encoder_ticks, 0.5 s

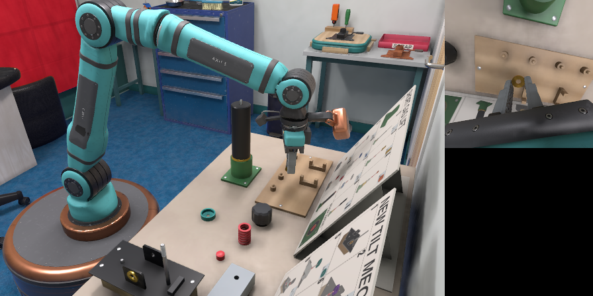R joints 10 16 93 0 71 -17, 796 -133 75, 1 0 -100, -11 99 0, 22. Camera 781 -970 606, -18 85 -50, 98 19 -3
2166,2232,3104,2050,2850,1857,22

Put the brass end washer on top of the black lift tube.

2174,2168,3041,2047,2979,1928,0
